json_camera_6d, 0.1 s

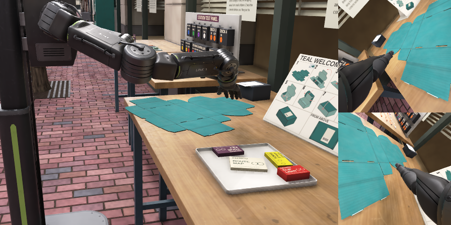R 199 -20 1261, -2 96 29, 36 -26 89, 25, tips 47 87 62, 22 121 81, 3 128 86, -15 122 82, -33 101 74. L -118 -160 1712, -1 96 29, -100 -2 2, 25, tips 47 -87 63, 22 -121 81, 3 -129 86, -15 -122 82, -33 -104 71. Base. Camera 1236, 1 -96 -29
{"right": {"position": [0.199, -0.020, 1.261], "rotation": [-0.931, -0.119, 0.344, 0.364, -0.263, 0.894], "gripper": 0.025, "thumb": [0.047, 0.087, 0.062], "index": [0.022, 0.121, 0.081], "middle": [0.003, 0.128, 0.086], "ring": [-0.015, 0.122, 0.082], "little": [-0.033, 0.101, 0.074]}, "left": {"position": [-0.118, -0.160, 1.712], "rotation": [-0.019, 0.287, -0.958, -1.000, -0.015, 0.016], "gripper": 0.025, "thumb": [0.047, -0.087, 0.063], "index": [0.022, -0.121, 0.081], "middle": [0.003, -0.129, 0.086], "ring": [-0.015, -0.122, 0.082], "little": [-0.033, -0.104, 0.071]}, "base": [0.000, 0.000, 0.000]}

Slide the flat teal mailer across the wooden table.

{"right": {"position": [0.199, -0.014, 1.263], "rotation": [-0.931, -0.119, 0.344, 0.364, -0.262, 0.894], "gripper": 0.025, "thumb": [0.047, 0.087, 0.063], "index": [0.023, 0.120, 0.082], "middle": [0.003, 0.129, 0.086], "ring": [-0.015, 0.122, 0.081], "little": [-0.033, 0.102, 0.072]}, "left": {"position": [-0.117, -0.154, 1.713], "rotation": [-0.019, 0.287, -0.958, -1.000, -0.015, 0.016], "gripper": 0.025, "thumb": [0.047, -0.088, 0.063], "index": [0.023, -0.120, 0.082], "middle": [0.003, -0.129, 0.086], "ring": [-0.015, -0.121, 0.082], "little": [-0.033, -0.103, 0.072]}, "base": [0.000, 0.000, 0.000]}
